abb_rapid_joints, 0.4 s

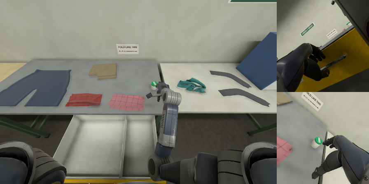R joints -63 25 64 110 -16 -66 -11, 534 -140 977, 29 0 -96, 96 0 29, 96, tips 15 -10 124, 21 101 126, 4 106 125, -13 104 122, -28 103 103. L joints -23 -51 -38 44 -134 -108 162, -3 194 768, 77 -1 -64, -64 -1 -77, 36, tips 15 -21 124, 21 -72 125, 4 -73 125, -13 -73 122, -28 -75 109. Torso joints 636. Base. Head 0 50. Camera 107 0 1493, 64 0 -76, 0 -100 0
T_ROB_R: MoveAbsJ [-62.8,25.1,63.5,109.9,-15.5,-65.9,-11.1], vmax, fine, tool0;
T_ROB_R: g_MoveTo 96.0;
T_ROB_R: Set_thumb [15.2,-9.7,123.7];
T_ROB_R: Set_index [20.7,100.9,125.7];
T_ROB_R: Set_middle [4.1,106.1,125.4];
T_ROB_R: Set_ring [-12.8,104.1,121.7];
T_ROB_R: Set_little [-27.8,102.9,102.9];
T_ROB_L: MoveAbsJ [-22.8,-50.8,-37.6,43.5,-133.6,-108.5,162.1], vmax, fine, tool0;
T_ROB_L: g_MoveTo 36.2;
T_ROB_L: Set_thumb [15.1,-21.2,124.4];
T_ROB_L: Set_index [21.4,-72.3,125.3];
T_ROB_L: Set_middle [3.7,-72.6,125.1];
T_ROB_L: Set_ring [-12.6,-72.8,121.5];
T_ROB_L: Set_little [-27.6,-74.7,109.2];
Set_torso [635.7];
Set_base [0.0,0.0,0.0];
Set_head [0.1,49.8];

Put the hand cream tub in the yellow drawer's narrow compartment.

T_ROB_R: MoveAbsJ [-56.9,31.0,60.9,104.8,-17.5,-66.9,-14.8], vmax, fine, tool0;
T_ROB_R: g_MoveTo 93.3;
T_ROB_R: Set_thumb [15.2,-4.9,124.6];
T_ROB_R: Set_index [20.7,101.9,125.7];
T_ROB_R: Set_middle [4.1,103.1,125.4];
T_ROB_R: Set_ring [-12.8,101.7,121.7];
T_ROB_R: Set_little [-27.8,101.6,104.2];
T_ROB_L: MoveAbsJ [-33.8,-62.6,-41.6,67.6,-130.5,-105.7,150.0], vmax, fine, tool0;
T_ROB_L: g_MoveTo 40.8;
T_ROB_L: Set_thumb [15.1,-19.2,124.4];
T_ROB_L: Set_index [21.4,-74.5,125.3];
T_ROB_L: Set_middle [3.7,-75.0,125.1];
T_ROB_L: Set_ring [-12.6,-75.0,121.5];
T_ROB_L: Set_little [-27.6,-76.7,109.2];
Set_base [0.0,0.1,0.0];
